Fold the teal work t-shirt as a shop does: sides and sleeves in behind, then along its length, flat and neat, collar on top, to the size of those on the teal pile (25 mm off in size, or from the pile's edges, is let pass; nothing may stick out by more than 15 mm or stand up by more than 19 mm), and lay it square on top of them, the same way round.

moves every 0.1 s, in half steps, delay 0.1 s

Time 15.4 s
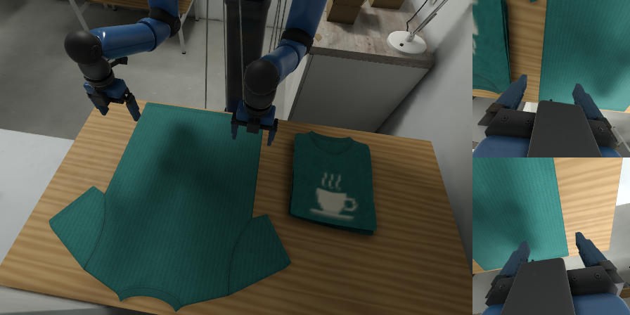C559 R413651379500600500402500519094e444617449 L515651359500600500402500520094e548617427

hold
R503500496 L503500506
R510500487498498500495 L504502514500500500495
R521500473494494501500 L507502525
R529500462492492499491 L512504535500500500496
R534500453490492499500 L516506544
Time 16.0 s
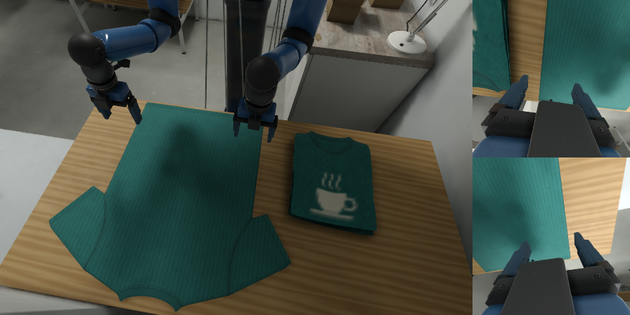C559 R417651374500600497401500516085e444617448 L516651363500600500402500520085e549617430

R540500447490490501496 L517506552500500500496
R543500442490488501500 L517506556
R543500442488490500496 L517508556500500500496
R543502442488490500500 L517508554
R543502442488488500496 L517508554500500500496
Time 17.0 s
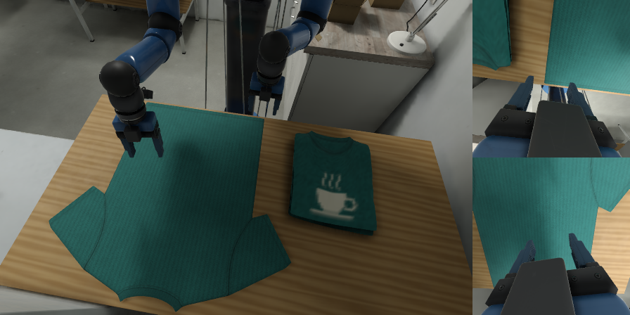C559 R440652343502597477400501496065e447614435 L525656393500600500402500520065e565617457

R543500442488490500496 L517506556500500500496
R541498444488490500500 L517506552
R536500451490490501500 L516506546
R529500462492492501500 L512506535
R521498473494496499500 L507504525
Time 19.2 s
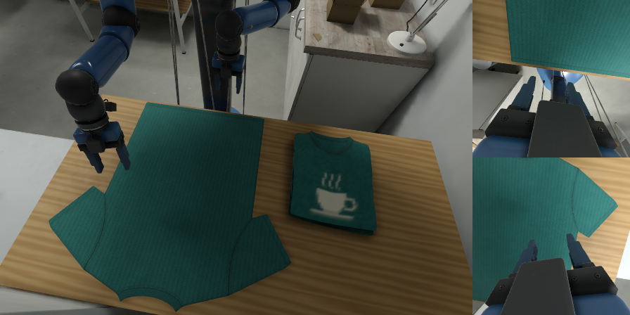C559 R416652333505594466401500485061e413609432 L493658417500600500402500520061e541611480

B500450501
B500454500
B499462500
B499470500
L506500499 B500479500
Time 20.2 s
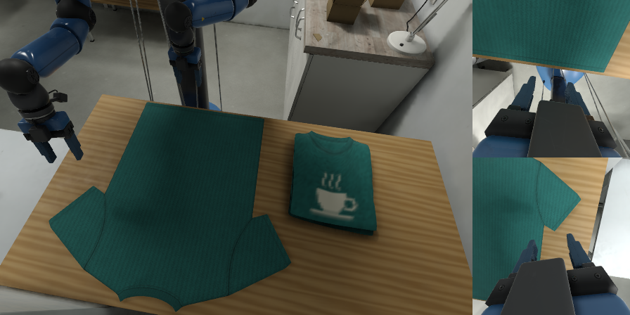C559 R385653340506594466401500485061e382609439 L461658424500600500402500520061e509611487

hold
hold
R493498493500506500497 L488496502500500500497
R490496483500512500496 L476494503500500502496
R485494474498520500500 L460490503501498506500
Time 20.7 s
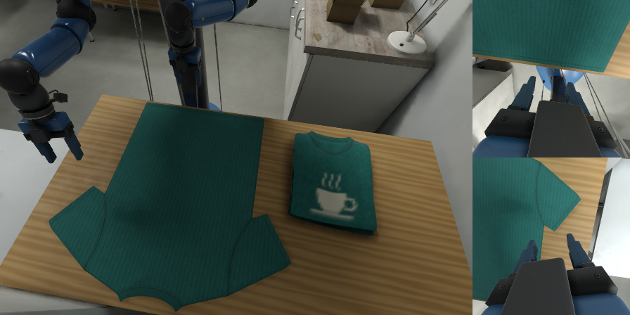C559 R384652339505594466401500486061e381609438 L460658424500600500402500520061e509612486

R478492467498528500497 L446488503501498508500
R473490461498532500500 L438486504503498506500
R471490459498534500497 L434484504503498506494
R471490459498534502500 L432484505501498508500
R471488459498534502500 L432484505501498508497
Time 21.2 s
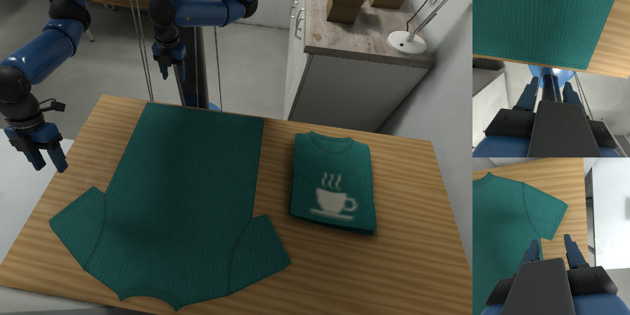C559 R378650330496593465401500513051e381605430 L446654425495600501402495518051e507615475

R473488459498534500500 L434484504503500508500
R473488459498536500495 L434484504503500508500
R473488461498536500500 L434484506501498508500
R473490461496534501497 L434484506501498508495
R473490463498532502500 L436484504503498508500
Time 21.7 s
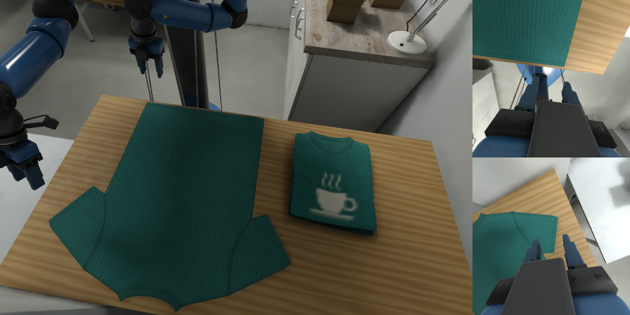C559 R370648318483593467411500545046e381595418 L427650426489599501402489516048e498618465

R475490465498530502500 L442486503503498508500
R480492472498522500500 L456488504
R488494483498514500500 L470492504501500504500
R495494493498508500500 L484494502
hold
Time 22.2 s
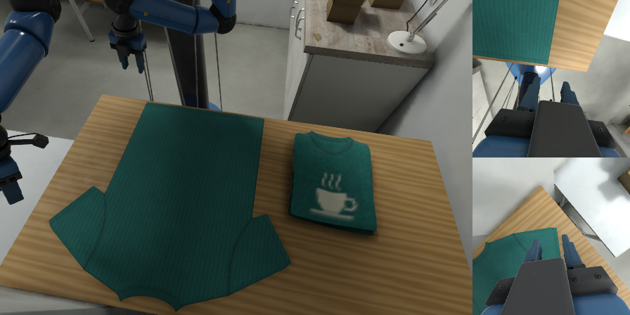C559 R364646310475592470424500565043e380584407 L413647427484599503403483515043e489619459

R500500502
hold
hold
hold
R500502500 L500504500
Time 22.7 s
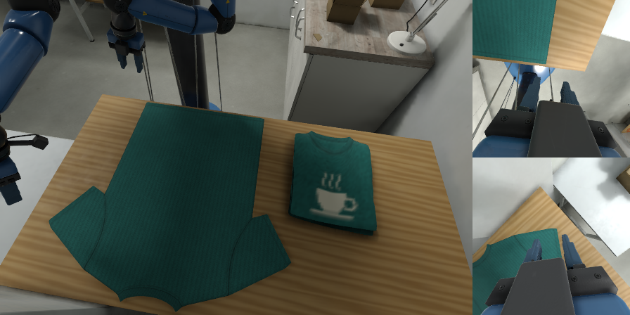C559 R364646310475592470425500566043e380583407 L413647427483599503403483515043e489619459

R500510500e500510498 L500512500e502512500
R500524500e500524498 L500524502e500526500
R500536500e500536500 L500536500e500538500
R500544500e500538498 L500546500e502540502
R500548500e500538498 L500548500e504540501
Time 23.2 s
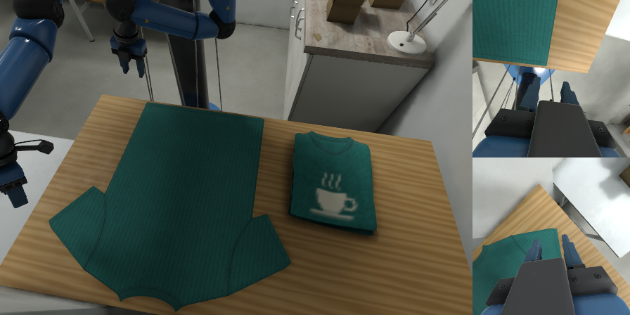C559 R364652310475592470425500566043e380588407 L413653427483599503403483515043e489624459

R500544500e500538498 L500542500e502540502
R500538500e500538500 L500538500e500540500
R500538502e500538500 L500538500e500540500
R500536502e500538500 L500536500e500538500
R500538500e500536500 L500538500e500538500
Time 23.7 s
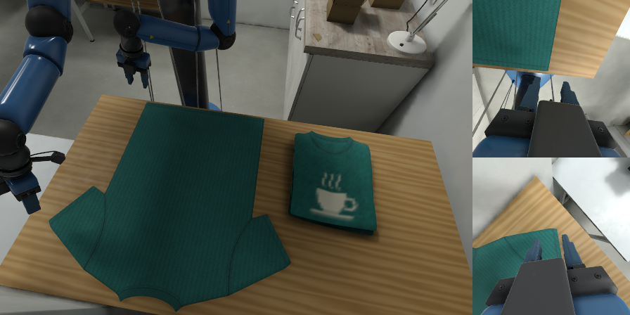C559 R364664310475592470425500566043e380598407 L413665427483599503403483515043e490634459

R500536500e500538498 L500536500e500538500
R500536500e500538500 L502536502e500540500
R500536500e500540500 L500536502e500540500
R500538500e500540500 L500538500e500540500
R500540502e500540500 L500540500e500540500
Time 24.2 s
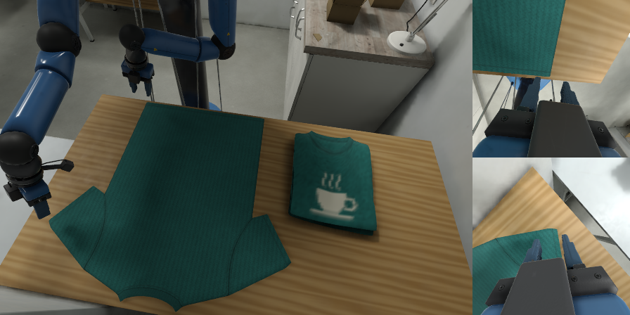C559 R364674310475592470425500566043e380609406 L413676427483599503403483515043e490645459

R500538502e500538500 L500538500e500540500
R500536500e500538500 L500536500e500538500
R500528500e500538500 L500528500e498538498
R500518500e500532500 L500518500e496532499
hold
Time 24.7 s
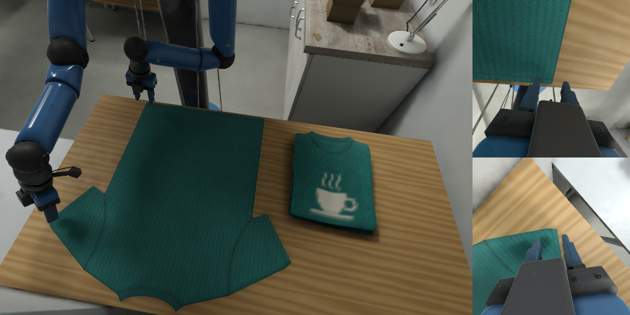C559 R364684310475592470425500566043e380620407 L413685427483599503403483515043e489656459

hold
L500500502
R500500502
hold
R500504500 L502504500500500498500
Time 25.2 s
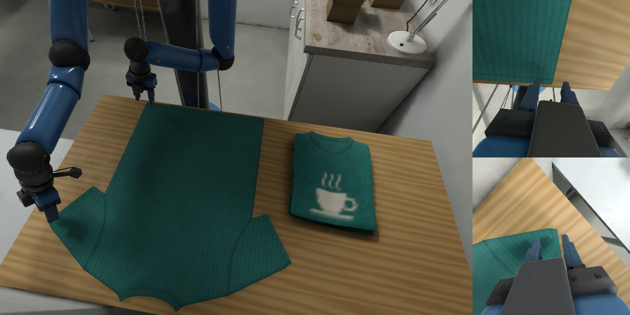C559 R364684310475592470425500566043e380622407 L413685427483599503403483515043e489657459

R502514498497500504500 L504514501499500492500
R503522496493500507500 L506524503498500486500
R505524495493498507500 L507526505498500484500
R503522496491498507500 L507526505496500486500
R503524496491500507500 L506526503496500486500
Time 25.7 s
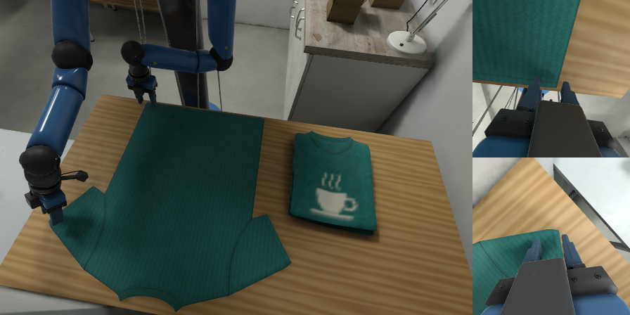C559 R365689309471589466424500565043e382623408 L414690428493600501401493515043e488657458

R502522498493500507500 L506524503498500488500
R502518498 L504518501
R502514500 L502514502500500498500
R500510500 L500512500
R500508500500500500497 L500508500
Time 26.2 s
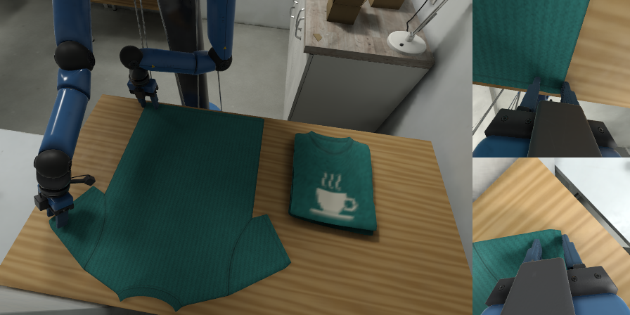C559 R365694308467587462424500565043e383623408 L415696428500600500401500515043e487657458

R500506500500500500509 L500508500500500500497
R500508500 L500510500500500500496
L500508500502500500509
hold
L500508500500500502500
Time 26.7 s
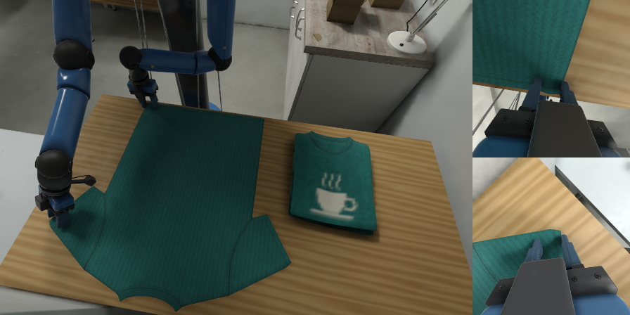C559 R365694308467586462424500565042e383622407 L416696428501600500401501515040e486657458

L500508500
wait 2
R498506502502500500496 L500508500500500502496
R500506502502500500491 L500506500500500502490
R502506500 L502506500
R502506500500500498490 L504506499502500500490
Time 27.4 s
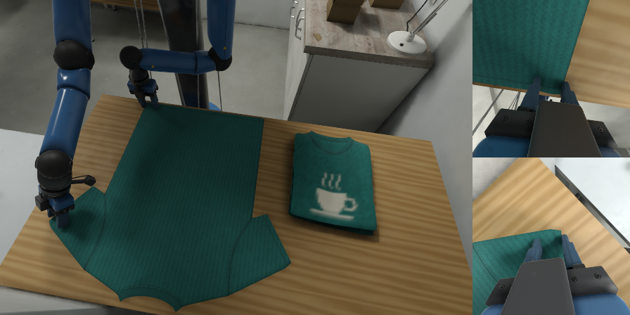C559 R365694308467587462424499565042e383622407 L415696428500600500401500515040e487657458

R504506498 L506506499
R502506498500500500493 L506506499500500502495
R504506498 L506506497
R504506498502500500496 L506508497500500500496
R504506498 L506508499
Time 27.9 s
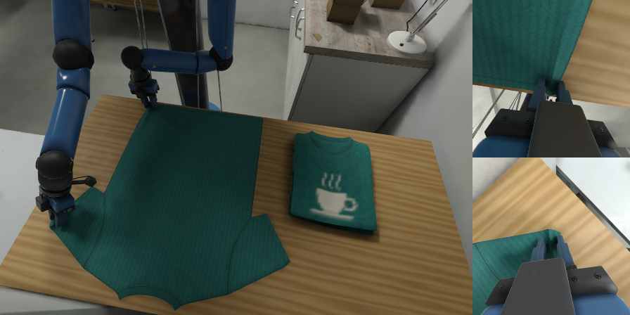C559 R366694308467586462424500565025e383621407 L416696428500600500401500516025e488657458

R504506498500500500496 L506506499500500500496
R506506497 L508506499
R506506497502500498495 L506508499500500502496
R504506498 L506508499
R502506498500500500497 L506508499502500500496
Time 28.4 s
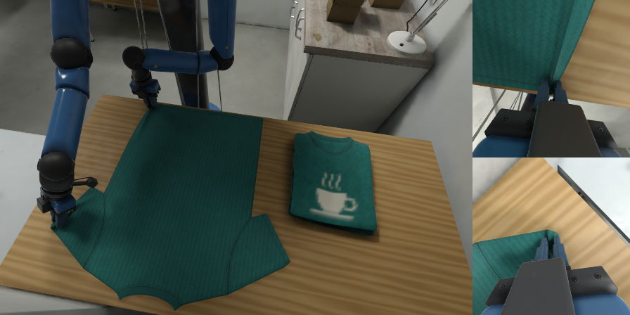C559 R367694307467587462424500565013e384619404 L418696428500600500401500515013e489657459

R504506498 L508508499
R504506498500500500497 L508508499500500500497
R504506498 L508508499
R504506498 L508508497
R504506498 L508508497
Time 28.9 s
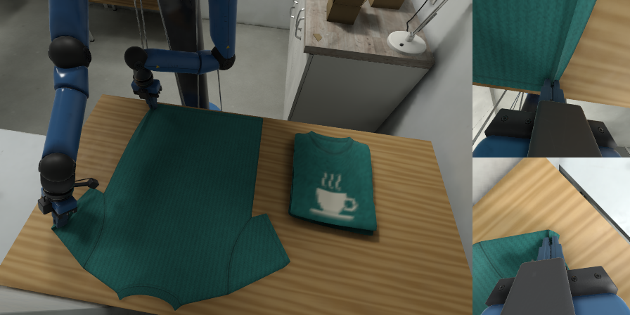C559 R368694306467586462424500565006e385617403 L419696428499600500401499515005e490657459

R504506498 L508508499
R504506498502502498500 L508508499500500498490
hold
hold
hold
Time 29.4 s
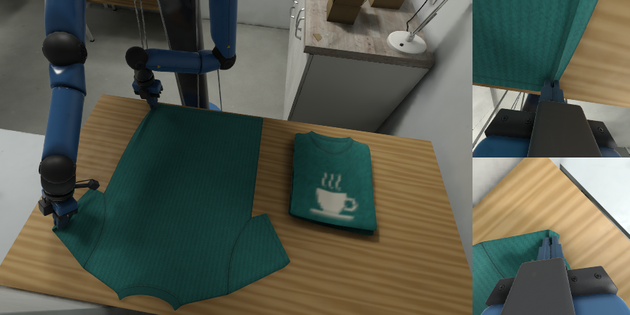C559 R369694305467587462424500565006e385612400 L420696428499600500401499515004e491657460

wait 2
R500496500500498500500 L502502500
R502488500500496500500 L502498500502500502500
R504480499500496500500 L500494500
R506472499500496502500 L502490502501500504500
R508468501500492502500 L502488502501500506500
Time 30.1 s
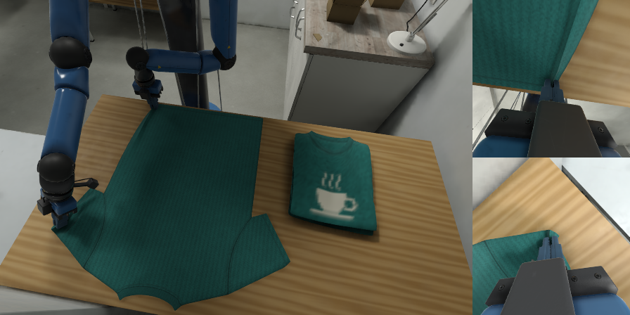C559 R369692305468587462423500564005e385618404 L420695428499600501401498515004e491657460

R510464499500492502500 L504488499501500506500
R514460498500490502500 L506486499501500508500
R518456496498490502500 L506484499501500508500
R520458497498490502500 L508482499501500508500
R522458497500490502500 L510482499501500510500
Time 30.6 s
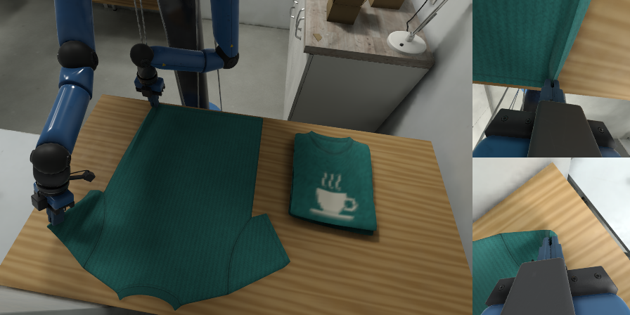C559 R373682304469586459418498557005e386623408 L421692428492600501402492515004e494657462

R524460497500488502500 L510484499501500510500
R528460495498488502500 L510484499501500510500
R530464494498490502500 L512484498501498510500
R531464494500490502500 L514486498501500510500
R531464494500488502500 L516486498501500510500
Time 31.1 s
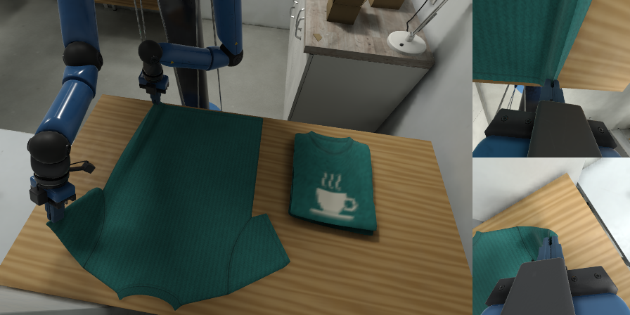C559 R380671303472585455412497548005e388624409 L424687427483598503403482515004e498657465

R533468494498488502500 L516488498502500512500
R536470495498490502500 L518488498502500512500
R538472495500490502500 L520488497502500512500
R537474493500488502500 L520490497502500512500
R539476493498488502500 L520492497503500512500
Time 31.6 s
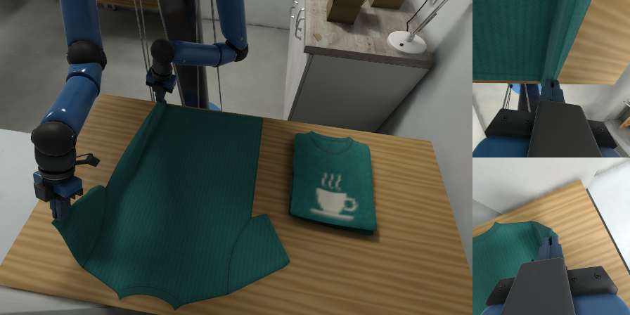C559 R389662302476584452408495539005e392623408 L429683426472596504405472515004e503655471

R539478493498490502500 L522494497503500512500
R539480493498490500500 L522494497502500512500
R541484493498488500500 L524496497502500512500
R544486494498488502500 L524496497502500514500
R544486494498488502500 L524498497502498514500
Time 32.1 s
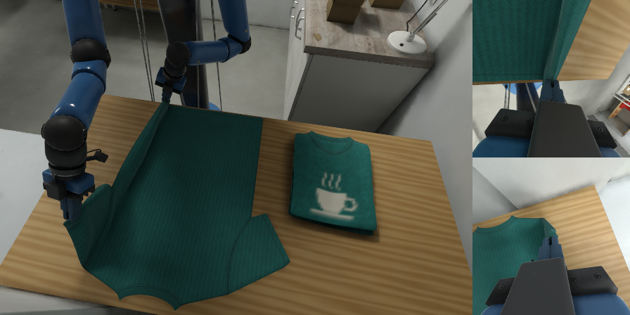C559 R400656300480583448404495529005e396621407 L435682425461592506409461514004e505653480

R543488493498488502500 L524500497502498514500
R543492493500490502500 L524504497502500514500
R544494494500490500500 L526506497502500514500
R543496493498488500500 L526508497502500514500
R544500494498488502500 L524510497502500516500
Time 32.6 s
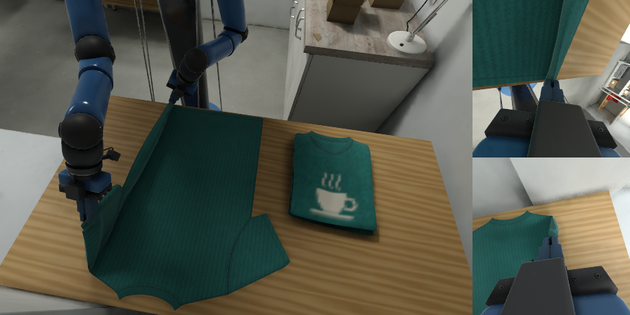C559 R412654298484582446402493519005e401617406 L442682424449586508415448513004e501650492

R546500494500488502500 L522514497502500516500
R543502493502490500500 L522518497502500514500
R543504493502490500500 L522520495502500512500
R544506494500488502500 L520520496503500508500
R538508495500490502500 L514520498
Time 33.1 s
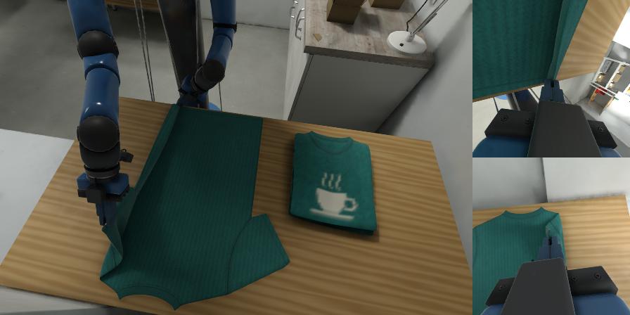C559 R425654296489582444401492508005e406612404 L448686423438578509423437512004e490649497

R533508494501492504495 L512520498500500500500
R530508494501492504500 L508518499
R524508497501494504500 L506516501
R516506500501496504500 L504512499
R512502498500496502500 L502510500
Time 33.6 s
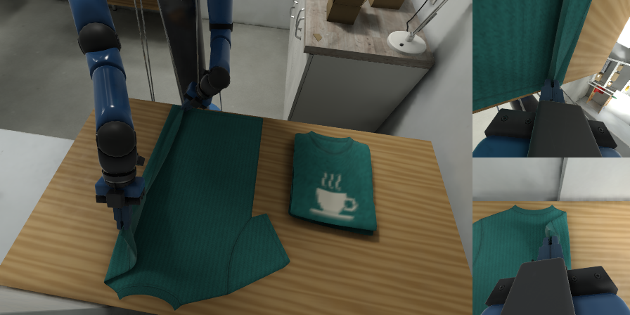C559 R433657294490582444401488500004e411605402 L451691423437577510424436511004e487649497

R506502499
hold
hold
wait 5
L498500500 B500501500
R496500501 L496500501 B500502500
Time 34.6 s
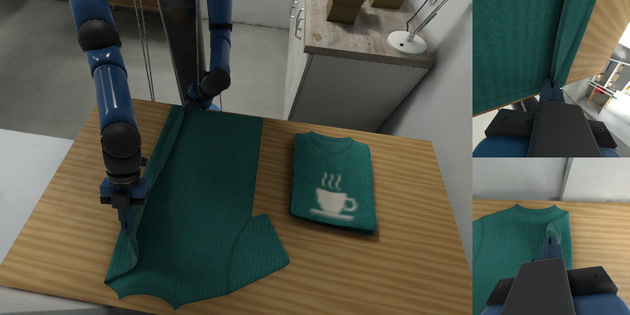C559 R435657294490582444401488499003e412603401 L451693423437577510424436511004e486649497

R494500501 L494500501 B500503500
R492500503 L492500503500500502500 B500504500
R490498503 L490500503 B500505500
R488500503 L488500502 B500506500
R486500502 L486500502 B500507500
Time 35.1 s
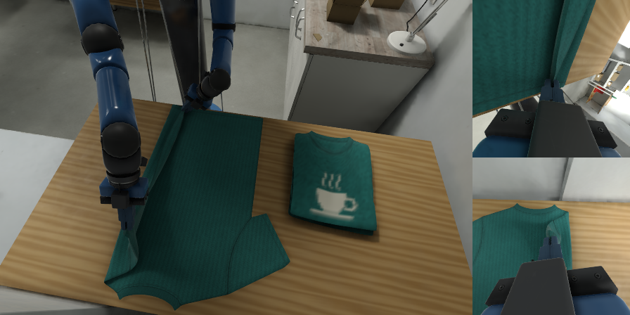C559 R435657294490582444401488498003e412606402 L451693423436576510424436511004e490649497

R484500502 L484500504 B500508500
R484500504 L484500504 B500508500
R482500504 L482498504 B500509500
R478498505 L478498505 B500510500
R478500505 L476500505 B500511500
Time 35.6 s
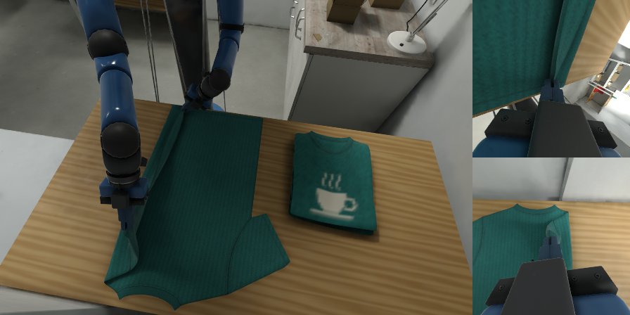C559 R435657294491582444401488499003e414610403 L451693423436577510424436511004e498648497

R478500505 L476500505 B500512500
R476500505 L476500505 B500513500
R472500505 L474500505 B500513500
R472500505 L472500505 B500514500
R470500506 L470500506 B500515500
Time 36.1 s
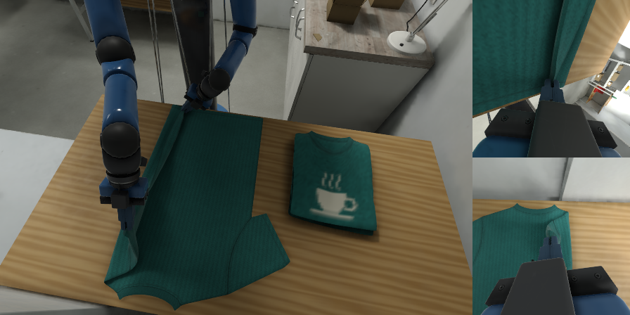C559 R435658294491582444401488499003e417616403 L451693423436577510424436511004e512648494

R470498506 L470500506 B500515500
R470500506 L470498506 B500515500
R470500506 L469498508 B500516500
R469500506 L469500508 B500516500
R467500506 L469500506 B500516500
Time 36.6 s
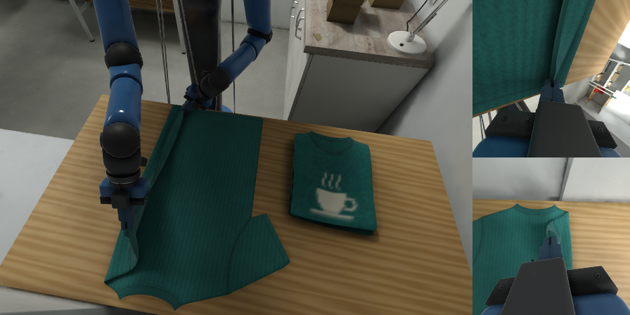C559 R435658294491582444401488498003e421620404 L451693423436577510424436511004e526649487

R467498506 L469500506 B500516500
R467500508 L467500506 B500517500
R467500506 L467500508 B500517500
R467500506 L467500508 B500517500
R467500506 L467498506 B500517500
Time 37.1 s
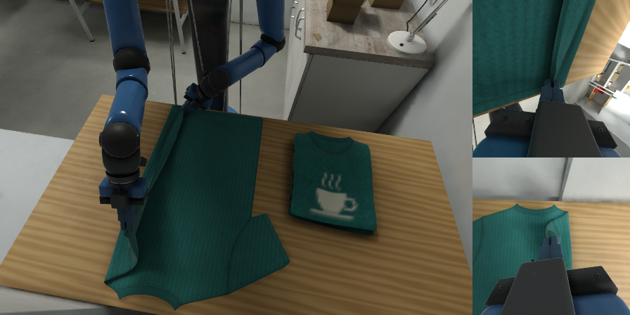C559 R435657294491582444401488499003e425624404 L451693423436577510424436511004e539651479

R467498506 L467498506 B500517500
R467498506 L467500508 B500517500
R467500508 L467500508 B500517500
R467500508 L467500506 B500517500
R469500506 L469498506 B500516500
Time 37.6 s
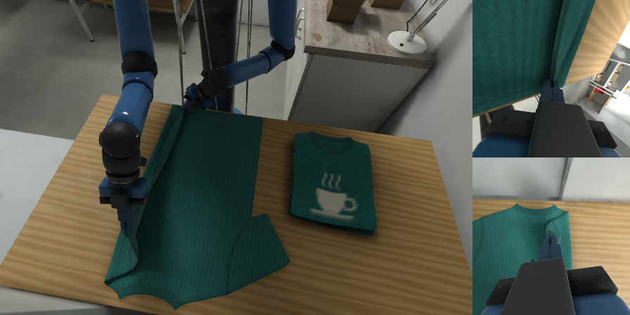C559 R435657294491582444401488498003e430627404 L451693423436577510424436511004e548653470

R469500506 L469500506 B500515500
R470500506 L469500508 B500515500
R469500506 L469498506 B500515500
R470498506 L472500505 B500515500
R474498505 L474500505 B500514500
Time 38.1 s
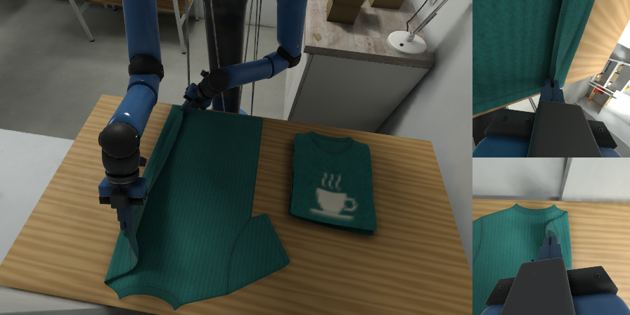C559 R434658294491582444401488499003e434629404 L450693423436577510424436511004e554654462

R474500505 L475500507 B500513500
R476500505 L474500505 B500512500
R476500505 L476500505 B500512500
R476500505 L478500505 B500511500
R478500505 L480498504 B500510500
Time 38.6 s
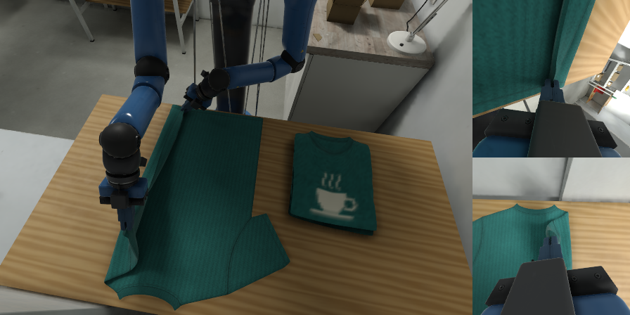C559 R435658294491582444401488498003e438631404 L451693423436577510424436511004e557656456

R482498504 L482498504 B500509500
R484498504 L482500504 B500509500
R484498504 L484500504 B500508500
R486500504 L486500504 B500507500
R488500502 L488500502 B500506500
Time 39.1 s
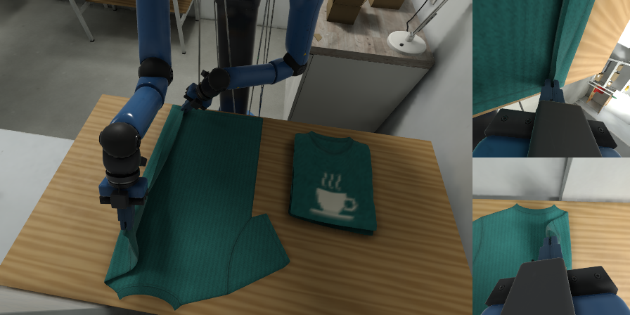C559 R435657294490582444401487499003e441632404 L451693423436576510424436511004e559656453

R490500501 L490500501 B500505500
R492498501 L494500503 B500503500
R494500503 L494500503 B500502500
R496500502 B500502500
hold
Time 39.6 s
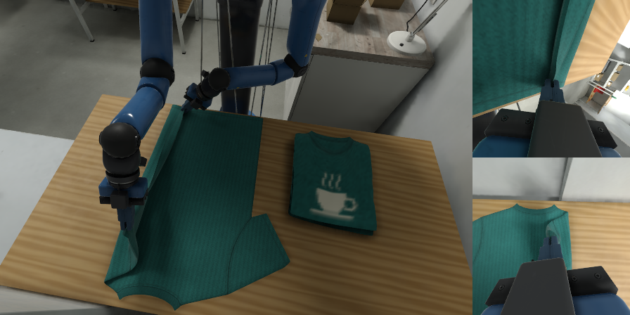C559 R435658294491582444401488499003e442632404 L451693423436576510424436511004e560657451

hold
hold
L498500500
hold
hold
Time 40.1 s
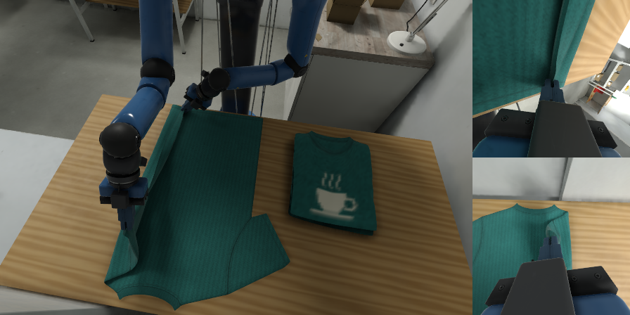C559 R435657294490582444401488499003e442632404 L451693423436576510424436511004e560657451

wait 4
R506500499500498502500
R514500498501496504500
R522504497501494508500
R528510496501494510500
R532516496503492512500
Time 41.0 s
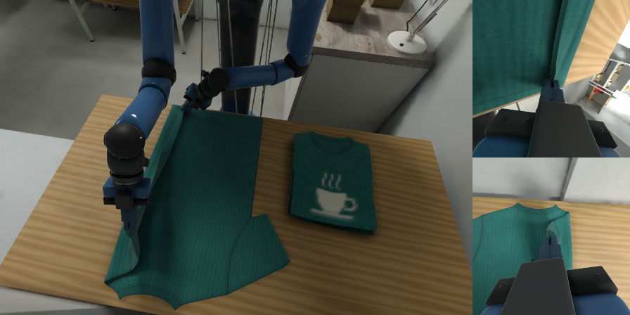C559 R437658294489582444401484496003e444632404 L451693423436577510424436511004e560657451

R536520495503490512500
R538526495502490514500
R538528495502490514500
R538530495502490514500
R536532495502490516500
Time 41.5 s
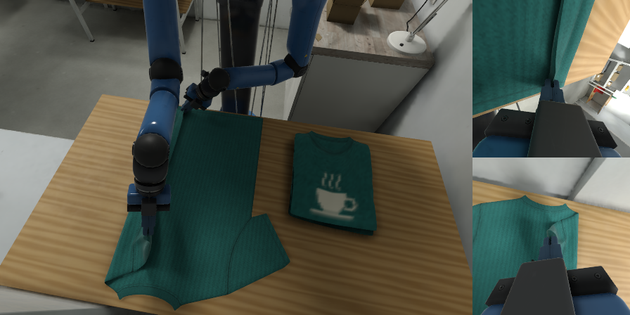C559 R447664293484582445405473487003e449631403 L451693423436577510424436511004e560657451

R532534496500490516500
R532536496500490516500
R530540496502490514500
R528540496500490514500
R524542497500488514500
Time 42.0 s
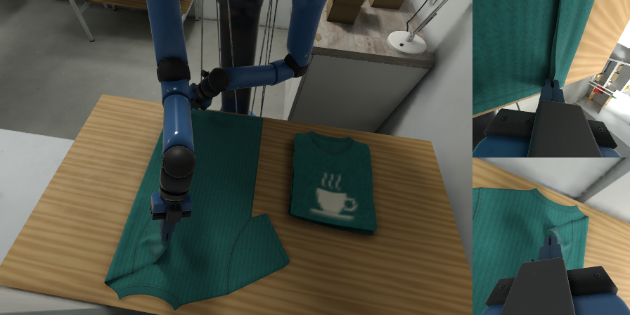C559 R456674291477580444411460478003e455630403 L451693423436577510424436511004e560657451

R522544499500490516500
R518542500498490514500
R516540500498490512500
R512536498500492512500
R508530499499494510500
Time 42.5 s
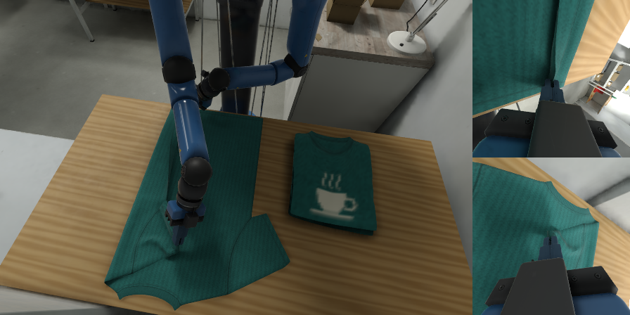C559 R462686291472576441420448471003e459628402 L451693423436576510424436511004e560657451

R506524499499496506500
R504516499499498504500
R502508502
hold
hold
